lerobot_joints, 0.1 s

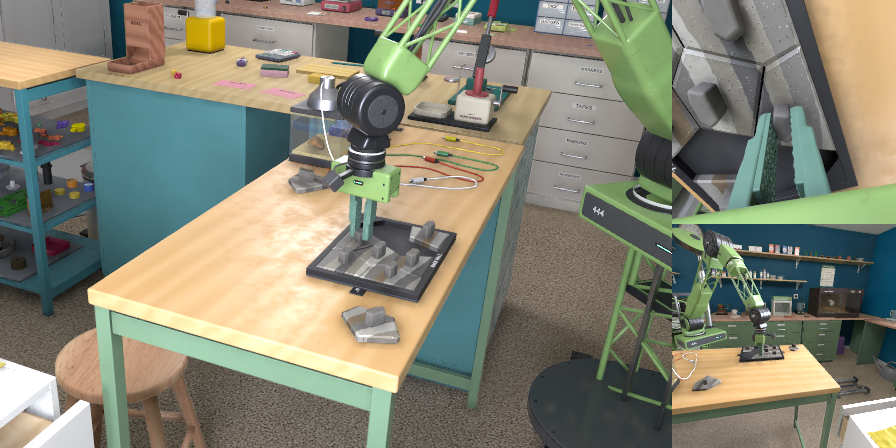R joints -3 39 107 1 34 -36, 820 44 20, 0 1 -100, 62 -78 -1, 14. Torso joints 588. Base. Camera 1306 1069 554, -36 -84 -41, -93 37 6
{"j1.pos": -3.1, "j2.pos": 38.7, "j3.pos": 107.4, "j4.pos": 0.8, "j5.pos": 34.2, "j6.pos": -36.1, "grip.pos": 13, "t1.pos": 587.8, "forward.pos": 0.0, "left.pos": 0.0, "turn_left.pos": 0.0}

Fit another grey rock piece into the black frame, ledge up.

{"j1.pos": -3.1, "j2.pos": 38.6, "j3.pos": 107.4, "j4.pos": 0.8, "j5.pos": 34.2, "j6.pos": -36.0, "grip.pos": 44, "t1.pos": 587.8, "forward.pos": 0.1, "left.pos": 0.1, "turn_left.pos": 0.0}
